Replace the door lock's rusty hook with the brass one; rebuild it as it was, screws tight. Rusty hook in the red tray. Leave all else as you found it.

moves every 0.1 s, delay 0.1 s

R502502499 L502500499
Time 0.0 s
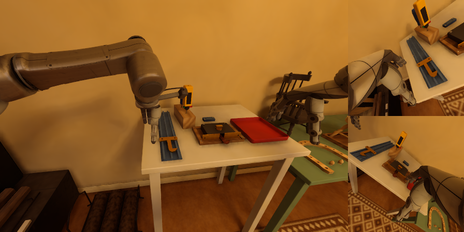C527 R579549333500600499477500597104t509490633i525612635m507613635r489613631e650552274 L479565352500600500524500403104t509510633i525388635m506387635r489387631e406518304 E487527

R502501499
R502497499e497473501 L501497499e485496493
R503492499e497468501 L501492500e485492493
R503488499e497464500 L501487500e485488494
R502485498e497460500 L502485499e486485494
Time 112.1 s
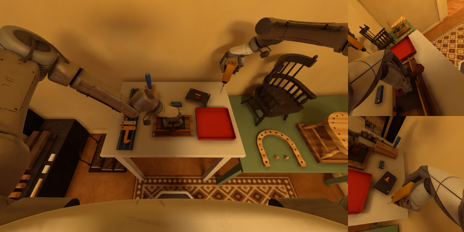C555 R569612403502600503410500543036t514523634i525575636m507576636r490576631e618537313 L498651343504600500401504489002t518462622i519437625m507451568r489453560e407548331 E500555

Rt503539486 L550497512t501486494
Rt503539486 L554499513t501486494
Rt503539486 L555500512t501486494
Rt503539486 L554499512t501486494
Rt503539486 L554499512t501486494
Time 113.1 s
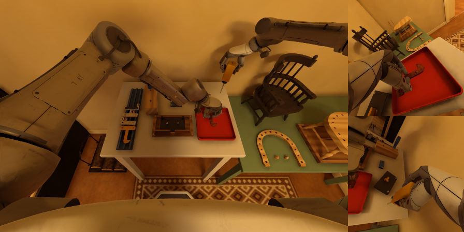C555 R568613403502600503410500543036t514523634i525575636m507576636r490576631e617537313 L548653356503600500401503489002t518462622i519437625m507451568r489453560e455553334 E500555

Rt503539486 L499531500t501486495
Rt503539486 L497524499t501486494
Rt503539486 L498516498t501486494
Rt503539486 L499508498t501486494
Rt503539486 Lt501486494
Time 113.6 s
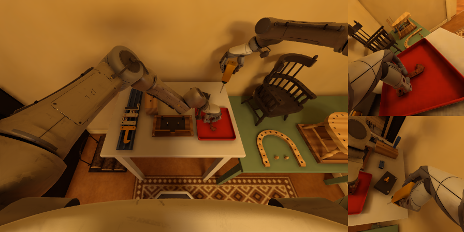C555 R568613403502600503410500543036t514523634i525575636m507576636r490576631e618537313 L549665356504600500401504489002t517462623i519437625m507451568r489453560e457564333 E500555

Rt503539486 Lt501486494
Rt504539486 Lt501486494
Rt504539486 Lt501488495i503512494
Rt504539486 Lt500495498i501505498
Rt504539486 L499500499t500501500i499500500
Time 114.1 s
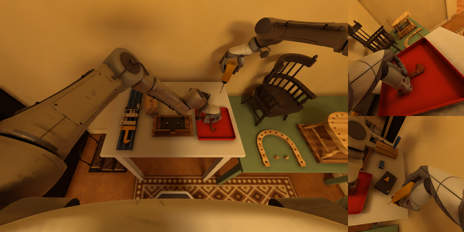C555 R568613403502600503410500543036t514523634i525575636m507576636r490576631e617537313 L549665356504600501401504489002t518462622i520437624m507451568r489453560e456564333 E500555

Rt504539486 L499499499i499499500
Rt504539486 L499497499t500501500
Rt504539486r500493498 L498492499t500502500i500498500
Rt504539486 L499487499t499504500i499495500m500501505r500502505
Rt504539486 L499484499t499507500i499492500m500502508
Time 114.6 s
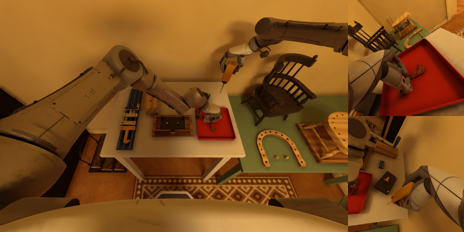C555 R568613403502600503410500543036t514523634i525575636m507575636r490575631e617537313 L549663356504600501401504489005t517464623i519436624m507451568r489453561e456563333 E500555

Rt504539486r500494498 L499485498i499493499m500502508r500501506
Rt504539486 L499489499m500500506r500501506
Rt504539486 Lm500500504r500501505
Rt504539486r500495499 Lm500500503r500501504
Rt504539486 Lm500500502
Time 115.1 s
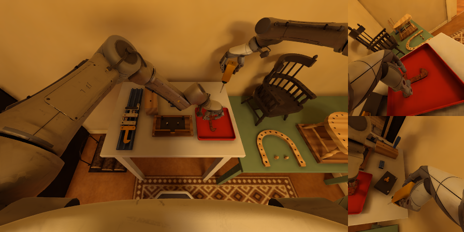C555 R568613403502600503410500543036t514523634i525575636m507575635r489575631e617537313 L549658356504600501401504489014t516471623i518428624m507453579r489456570e456557334 E500555

Rt504539486
Rt504539486 Lt500501502i500497503m500500503
Rt504539486 Lt498510508i499486510m499499517
Rt504539486 Lt495525512i504472512m498480542
Rt504539486 Lt494534508i506470508m499454550
Rt504539486i498477493 Lt495529502i505478501m499444535
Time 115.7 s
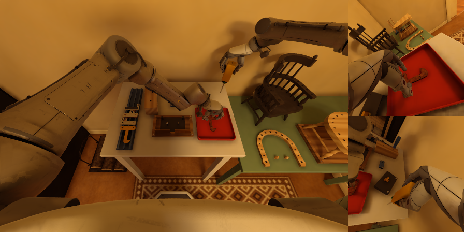C555 R568613403502600503410500543036t514523634i525575636m507576635r489576631e617537313 L549658356504600501401504489045t512487634i519405636m505445611r489456571e456557334 E500555

Rt504539486 Li505492500m502459515
Rt504539486 Li503494499m502474502
Rt504539486
Rt504539486 Lt500497501i501500500m500500499
Rt504539486 L499493498t501494500i501504500m500503499
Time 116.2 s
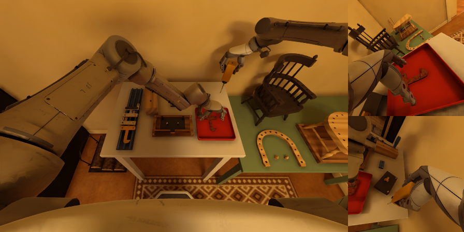C555 R568613403502600503410500543036t514523634i525575636m507575635r489576631e617537313 L549658356504600501401504489104t509510633i525389635m507388636r489456571e456557334 E500555

Rt504539486 L497484498i500503500m500504500
Rt504539486 L485481498t501497500i500501499m500502500
Rt504539486 L469484496500501500500i500497498
Rt504539486 L455491495
Rt504539486 L447497494500501501500t500498500i501492498
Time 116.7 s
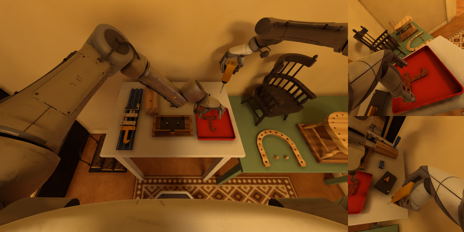C555 R568613403502600503410500543036t514523634i525575636m507575635r489576631e617537313 L541650355504600501401504489092t510504634i525397637m507394635r489456571e444549336 E500555

Rt504539486 L444501493t500492501i500495499m500503500r500500499
Rt505539486 L443501494499501501500t500501500i500494498m500501500r500501500
Rt505539486 L443501493499502500500t500502500i500501499
Rt505539486 L444501493i500502499m500499500r500500501
Rt505539486 L443501493t500497500i500500501m500501500r500499500
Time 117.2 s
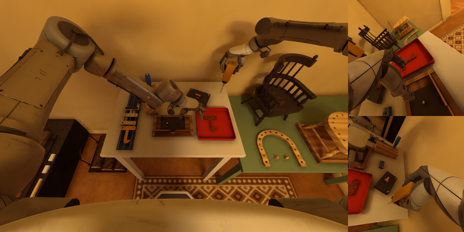C555 R568613403502600503410500543036t514523634i525575636m507575635r489576631e618537313 L513650353504600501400504491093t510503634i525392636m507395635r489457571e418547334 E500555

Rt505539486 L443501494499501501500t500501500i500501500m500499500
Rt505539486 L443501494
Rt505539486 L444502493499502501500
Rt505539486 L444502493
Rt505539486 L444501494500501501500e462490480
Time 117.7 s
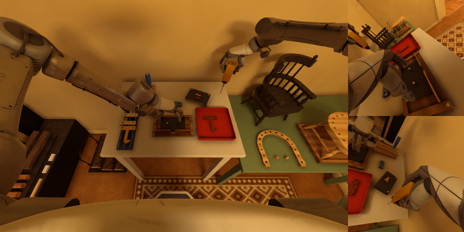C555 R569613403502600503410500543036t514523634i525575636m507575635r489576631e618537313 L484650350503600501400503493093t510504634i525394635m507394635r489456571e395544326 E500555

Rt505539486 L443501494500501501500e463490478
Rt505539486 L443502494e465489477
Rt505539486 L444504493499501501500e467492476
Rt505539486 L445506493e470494476
Rt505539486 L446509492499501501500
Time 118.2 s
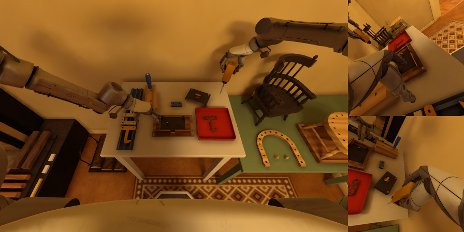C555 R569613403502600503410500543036t514523634i525575636m507575635r489576631e618538313 L455651347502600501400502495093t510504634i525394635m507394635r489456571e375543313 E500555

Rt505539486 L447512492
Rt505539486 L455517493500501500500
Rt505539486 L466520494500501500500
Rt505539486 L480520496
Rt505539485 L492518499
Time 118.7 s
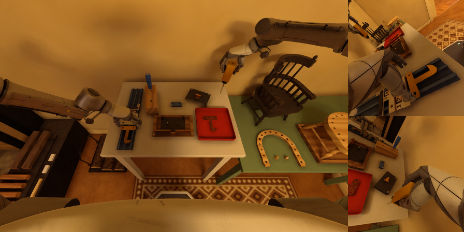C555 R569613403502600503410500543036t514523634i525575636m507575635r489576631e618538313 L433658344502600500400502496093t510504634i525394635m507394635r489456571e366548303 E500555

Rt505539485 L500511499
Rt505539486
Rt505539486 L501501498
Rt505539485
Rt505539485
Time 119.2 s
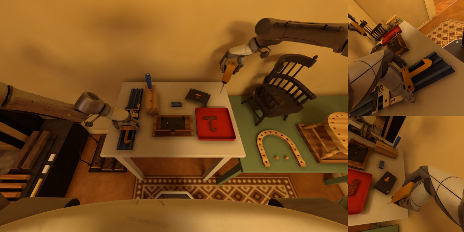C555 R569613403502600503410500543036t514523634i525575636m507575635r489576631e618538313 L432662344502600500400502496093t510504634i525394635m507394635r489456571e366551303 E500555

Rt505539485
Rt505539485i497477492
Rt506539485
Rt506539486
Rt506539486 L501500499
